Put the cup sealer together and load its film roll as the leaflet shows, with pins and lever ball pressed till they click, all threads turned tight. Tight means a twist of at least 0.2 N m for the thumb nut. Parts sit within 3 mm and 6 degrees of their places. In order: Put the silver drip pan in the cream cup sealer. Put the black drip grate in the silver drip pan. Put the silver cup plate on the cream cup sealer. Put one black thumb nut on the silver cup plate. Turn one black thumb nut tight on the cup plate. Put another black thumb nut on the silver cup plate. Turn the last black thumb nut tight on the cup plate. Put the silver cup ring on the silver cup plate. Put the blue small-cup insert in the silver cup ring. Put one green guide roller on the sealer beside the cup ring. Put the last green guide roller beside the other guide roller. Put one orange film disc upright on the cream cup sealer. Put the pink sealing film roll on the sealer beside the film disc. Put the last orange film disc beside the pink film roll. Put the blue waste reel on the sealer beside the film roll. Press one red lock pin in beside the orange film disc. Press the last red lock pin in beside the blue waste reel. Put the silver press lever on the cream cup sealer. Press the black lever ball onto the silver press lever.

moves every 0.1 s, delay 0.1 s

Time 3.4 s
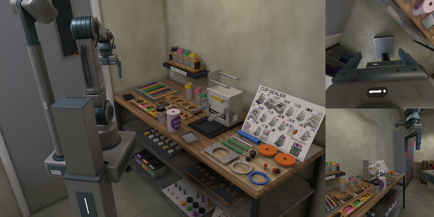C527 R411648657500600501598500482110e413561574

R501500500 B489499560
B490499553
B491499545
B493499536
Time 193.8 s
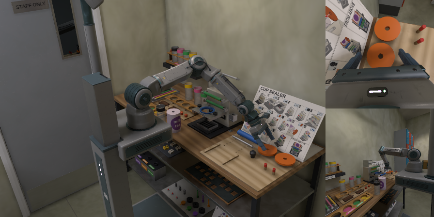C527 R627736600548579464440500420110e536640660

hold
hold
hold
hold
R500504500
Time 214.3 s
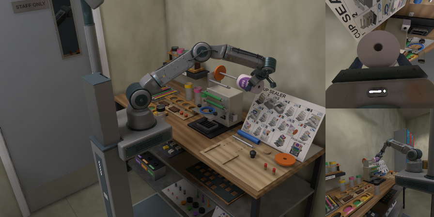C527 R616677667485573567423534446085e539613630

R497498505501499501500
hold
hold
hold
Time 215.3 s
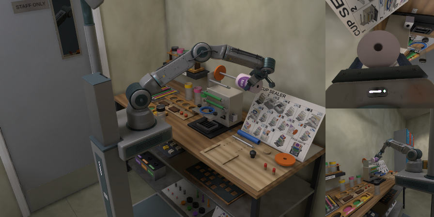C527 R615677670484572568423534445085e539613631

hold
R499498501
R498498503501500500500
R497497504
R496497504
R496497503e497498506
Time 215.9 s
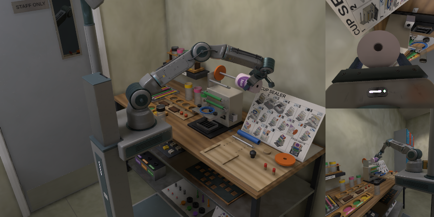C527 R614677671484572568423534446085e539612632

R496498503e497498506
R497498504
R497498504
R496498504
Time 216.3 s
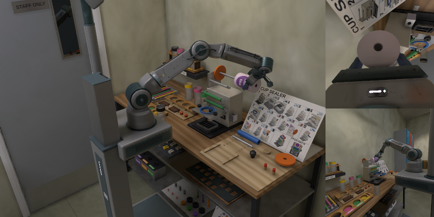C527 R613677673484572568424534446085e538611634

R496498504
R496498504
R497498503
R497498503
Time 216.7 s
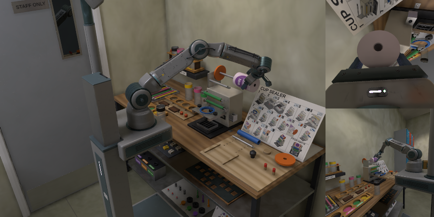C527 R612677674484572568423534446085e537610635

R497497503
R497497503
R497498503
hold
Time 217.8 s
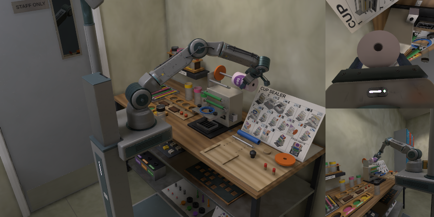C527 R610677676484572568423534446085e535609636

hold
hold
R495498505
R491498511
R486497519
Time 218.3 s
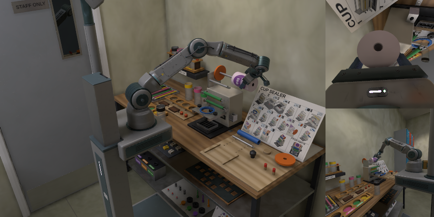C527 R609677678484572568423534446085e535609637

R482498524
R480497528
R479497529
R479497528
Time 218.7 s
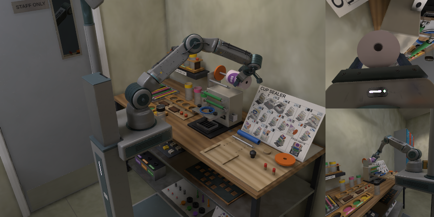C527 R602677688484572568423534446085e530604642

R480498527
R481498525
R484498522e487494513
R488499517501501500500e490496510
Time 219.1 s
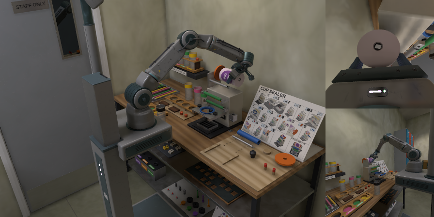C527 R594676699484572568423534445085e524600646

R492499512
R495498507
R496498505
hold
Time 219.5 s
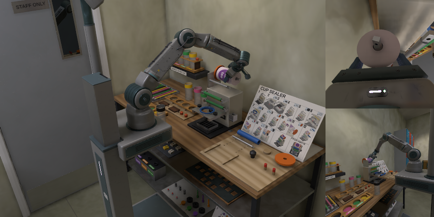C527 R591676703484572568423535446085e521599650

hold
hold
R500500500500500500515
hold
hold
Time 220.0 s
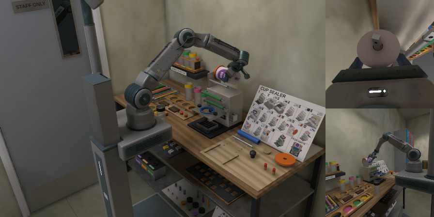C527 R590676704484572568423535446085e521599650

hold
hold
hold
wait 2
R500501500
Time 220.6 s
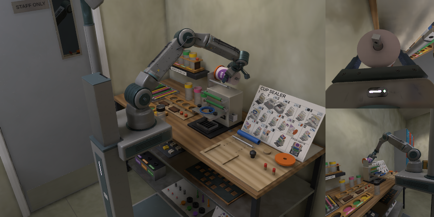C527 R590676704484572568423535446100e521599650

hold
hold
hold
R502494494
R503487487
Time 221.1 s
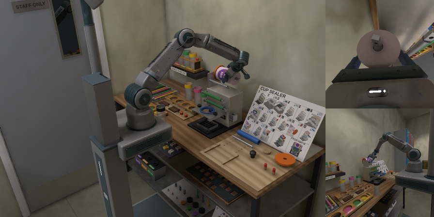C527 R590677704484572568423534446100e521599650

R507481478499500499500
R510480471498500499500
R518488464495501498500
R525500458491501496500
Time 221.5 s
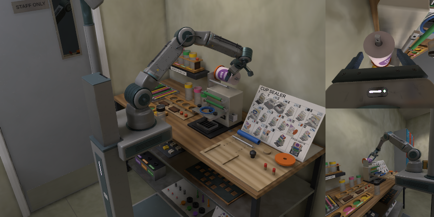C527 R594669694485573567424534445100e521596646

R530513451487501493500
R530522446484501492500e512512498
R528529443483502492500e511513501
R524534443483502492510
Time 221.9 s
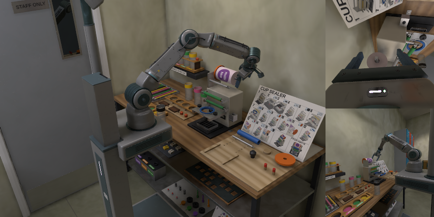C527 R606675673494586551426531440100e525599643

R521537443483502491500
R520538442482501491500
R520537442482501491500
R521537443482502491500
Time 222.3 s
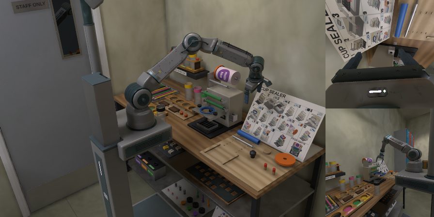C527 R616691650507596529428525435110e529604643

R521537443482502491500e511522505
R520536443482502491500e512525506
R520536443482502491500
R520536443482502491500
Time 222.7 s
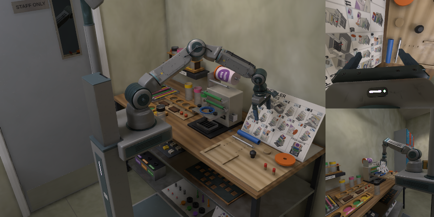C527 R625706626520598504429517432110e535613644

R520536443482501491500
R521535443482501491500
R521534443482502491500
R520534444482502490500
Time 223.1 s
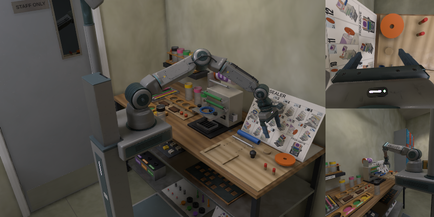C527 R634721602531593479429508430110e541626643

R519532448484502491500
R516528455486501492500
R512520467489501494500
R508513479493500496500
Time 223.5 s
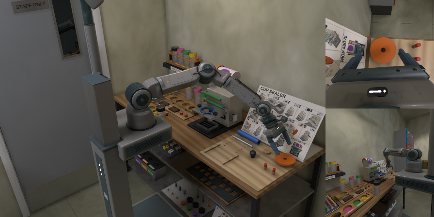C527 R641734581541582459428501431110e547644640

R505506491497500498500
hold
R500500500
hold
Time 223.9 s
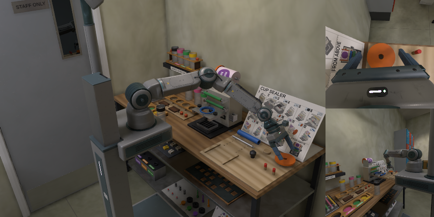C527 R643736577543579456428500431110e548650639

hold
hold
R500504499
R500510498e500510500
R500516498
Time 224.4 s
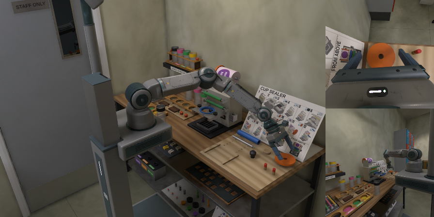C527 R643737577543579456428500431110e548651638

R500519500
R500517500
R499514500
R500507500
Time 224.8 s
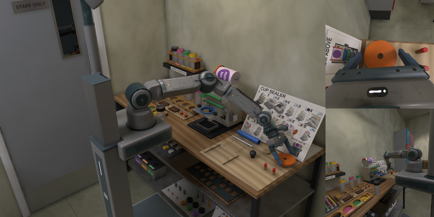C527 R643744577542579456428500431110e548657638

hold
R500500500
R500500500500500500475
hold
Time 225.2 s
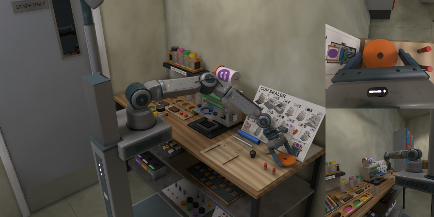C527 R643746577543579456428500431110e548658637

hold
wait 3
R499493500
R499486501
R498482506502500501500
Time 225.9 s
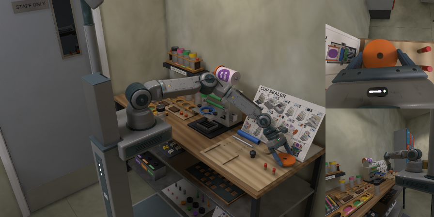C527 R643745577543579456428500431098e548657638

R496483514505500503500
R491481527510499506500
R486477539515498508500
R483472550519498510500
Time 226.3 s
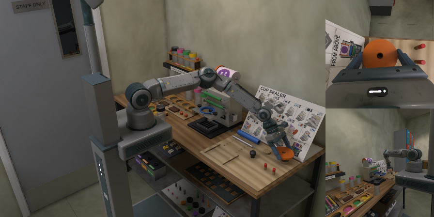C527 R641738583539584462428502430098e547647639

R482470556521498512500
R481469558522497513500e492464496
R481467558522497513500
R480466559523498512500
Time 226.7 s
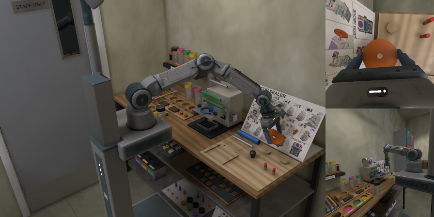C527 R633725605526596488430511430098e544630638

R480466560523498512500
R480465559523497513500
R480464559522497513500
R481464559522497513500e497490493
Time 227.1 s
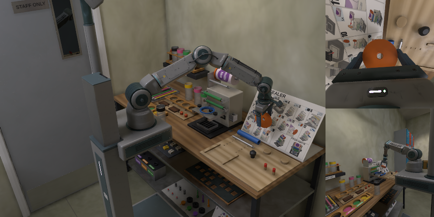C527 R624711629509598520430520432098e541619635

R480464559523498512500e498492495
R480463559523498512500e499494496
R480462558523497513500
R481461558523497513500
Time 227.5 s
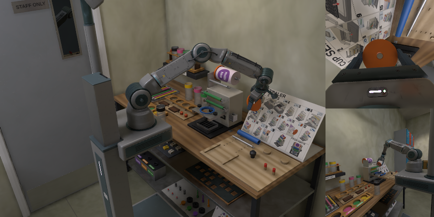C527 R616696653491587549428528437098e539614633

R482463556522498512500
R484467549519498510500
R486473540516498509500
R489483528510499506500
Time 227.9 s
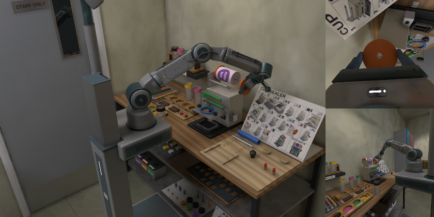C527 R608681676476566571425534443098e539614632

R492492518505500503500
R495497509
hold
hold
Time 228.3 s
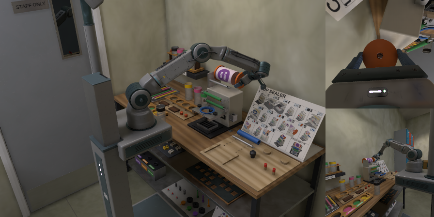C527 R604676684472558577423535446098e539613633

hold
hold
R499500502
R498500503500499500500
R497500504
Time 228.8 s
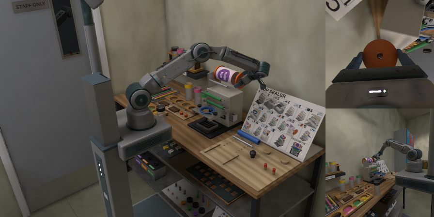C527 R604676685472558577423535446098e539613633

R497500504
R497499504
R496499504
R496500504
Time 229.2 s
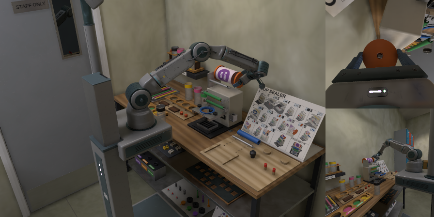C527 R603676687471558576424535445098e538612634

R497500505
R498500505
R497500504
R497500504
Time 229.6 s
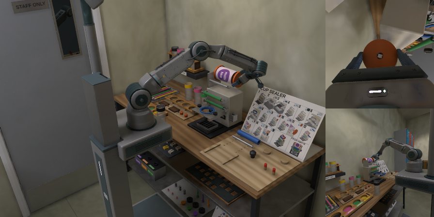C527 R602676688471558576424535445098e537611635

R497499504
R497499505
R496499504
R497500504
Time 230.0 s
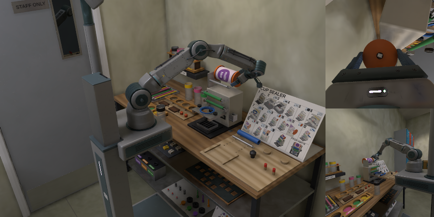C527 R600676690471558576424535445098e536610636

R497500504
R498500504
R498500503
hold
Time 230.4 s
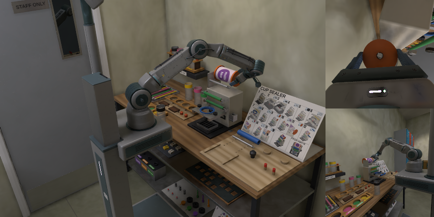C527 R599676692471558576424535445098e536610637

R499500500
hold
hold
R500500500500500499512
hold
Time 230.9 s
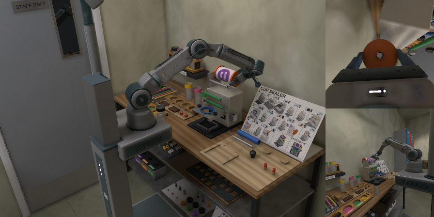C527 R599676692471558576424535445100e535609637

R500500500500500500500
hold
R500500500
hold
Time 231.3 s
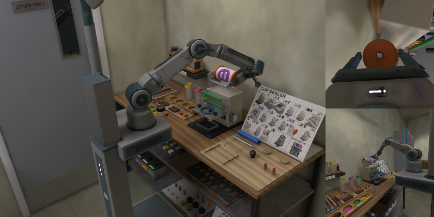C527 R599676692471558576424535445110e535609637

hold
R502496495e500500501
R504492489
R506492485499500500500
R506496482497501499500
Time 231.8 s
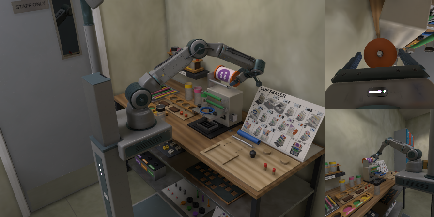C527 R600674689471558576424535445110e535609637

R508508476493501498500
R510519470489502497500
R512534463484503496500
R511544457480504495460
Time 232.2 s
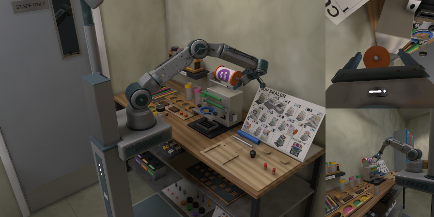C527 R604679679475567570424531443110e536609634

R508550456478504494460
R505552456477504494460e499509516
R504555457477503494500
R504555457477503494500
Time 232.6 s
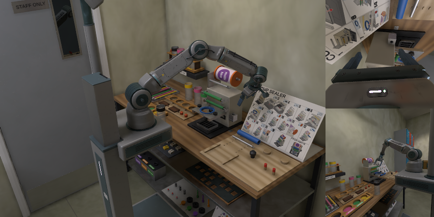C527 R607700660485587546422519440110e537612638

R504554457477504494500
R504553458477504494460
R503550463479504494476
R504543468482503495500
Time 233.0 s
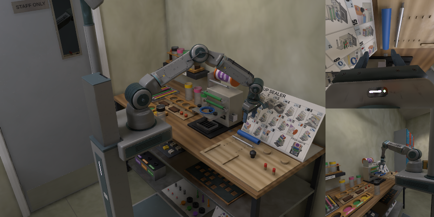C527 R609723643495598517420506440050e538620645

R503532476487502496500
R502520485492501497500
R500509493496501499500
R500503498
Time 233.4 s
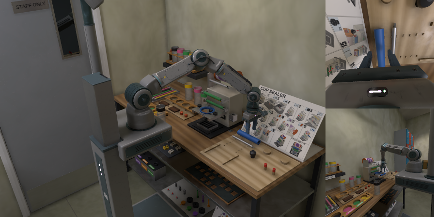C527 R610735634500600501419500441046e539628650

hold
hold
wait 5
R499506500
R499513500e501510504
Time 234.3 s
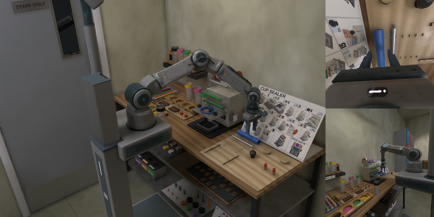C527 R610735634500600500419500442046e539629650

R500521500e503516503
R500524500
R500522499
R500516500
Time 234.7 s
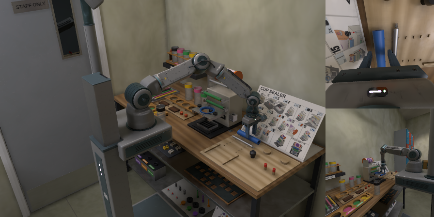C527 R610743634500600500419500442046e540635651

R500509500
R500503500
hold
R500500500500500500474
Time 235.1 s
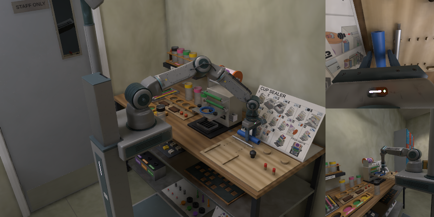C527 R610747634500600500419500442046e541638650

hold
hold
hold
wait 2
R500493500
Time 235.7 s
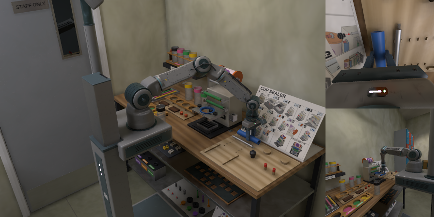C527 R610748634500600500419500442031e541638650

R500485500500500499500
R499476503501500497500
R497469506504500494500
R496459511507500490500
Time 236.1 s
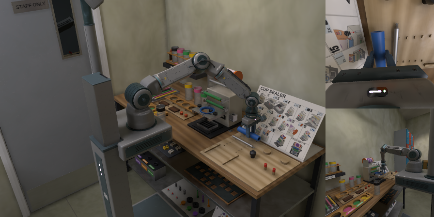C527 R610741635503600502419503442031e540633651

R495450515510500487500
R494443519511500485500
R494441519512500484500e469439483
R493441519512500484500
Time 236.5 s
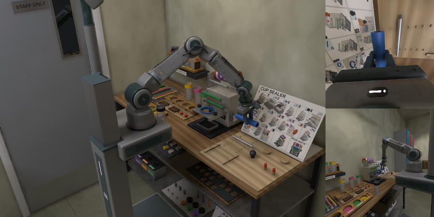C527 R608719641522596516422527444031e531610647

R493441519512500484500
R493442519511500484500
R493447518511500485500
R493458517509500488500
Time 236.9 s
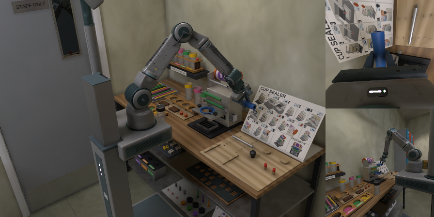C527 R605695649544585531431553451031e517588637

R494469514506500491500
R494483512504499495500
R494493510
R497499506
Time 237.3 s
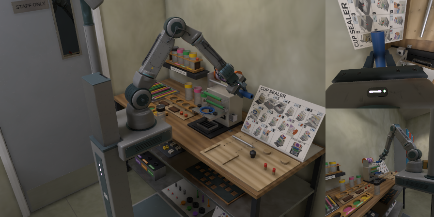C527 R602684655552576538438565456031e508579629

R499500503
hold
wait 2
R499500501
R498500503
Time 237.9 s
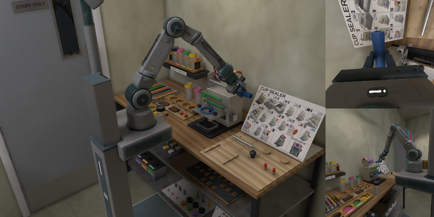C527 R601684656552576538438565456031e508578630

R497500505
R497500505
R497499504
R498499504
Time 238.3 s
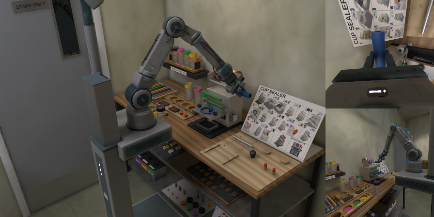C527 R600684657552576538438564455031e507578630

R497500504
R497500505
R497499504
R497499504
